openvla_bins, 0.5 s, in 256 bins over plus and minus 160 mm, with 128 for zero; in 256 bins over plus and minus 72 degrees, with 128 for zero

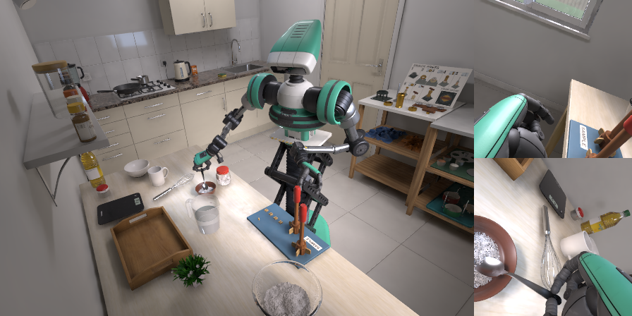R -198 72 1484, -6 65 75, -97 15 -21, 1, tips 18 34 106, 19 56 108, 7 44 67, -10 41 59, -22 41 54. L 313 141 1152, -32 88 -34, -89 -16 44, 38, tips 15 -10 124, 15 -83 125, 6 -43 74, -10 -40 66, -21 -39 60. Base. Camera 855, -8 -87 -49

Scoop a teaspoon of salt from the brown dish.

133 151 124 104 132 123 1 128 128 128 128 128 128 128 128 128 128 128 128 128 128 128 128 128 128 128 128 128 100 128 128 128 128 128 128 128 128 128 128 128 128 128 128 128 128 128 128
